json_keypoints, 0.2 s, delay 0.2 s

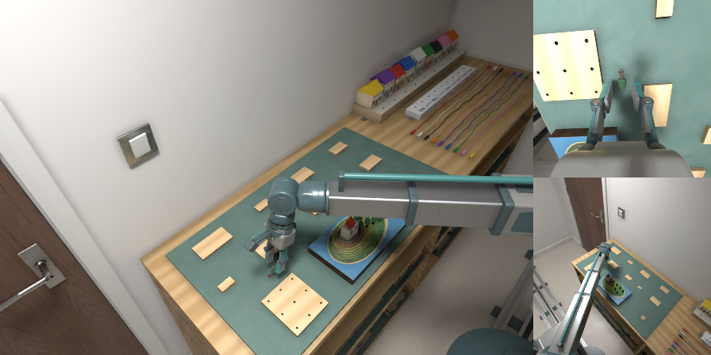R 660 495 886, 0 21 -98, 100 -3 -1, 31. Base. Camera 247 843 1696, 56 -48 -68, -69 -72 -7
{"arm": {"points": [659.6, 469.2, 1003.6, 633.9, 495.2, 886.5, 685.3, 493.8, 886.2]}, "base": [0.0, 0.0, 0.000]}

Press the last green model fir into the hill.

{"arm": {"points": [659.1, 469.3, 998.1, 633.4, 495.1, 880.9, 684.7, 495.2, 880.9]}}
